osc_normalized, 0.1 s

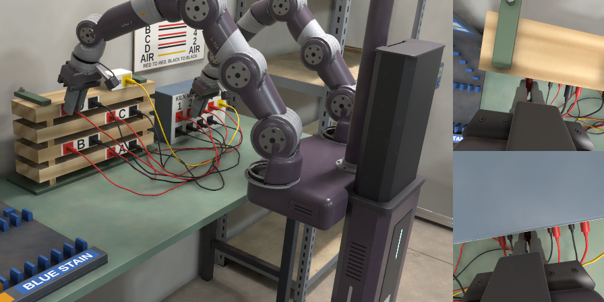R 566 -143 101, 37 0 -93, 1 -100 1, 12. L 565 359 219, 38 1 -93, 1 -100 0, 12. Base. Camera -515 1204 651, 53 -76 -37, -80 -60 7

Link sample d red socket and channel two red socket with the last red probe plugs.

[-0.004, 0.000, 0.002, 0.000, 0.000, 0.000, 0.48, -0.003, 0.000, 0.001, 0.000, 0.000, 0.000, 0.42, 0.000, 0.000, 0.000]
